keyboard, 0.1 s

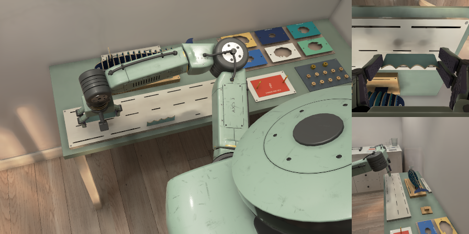R -161 905 546, -8 97 22, -95 0 -31, 99. Base. Camera 971, 8 85 52, 100 -9 0

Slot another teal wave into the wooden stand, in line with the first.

> d12 f1 w21 x8
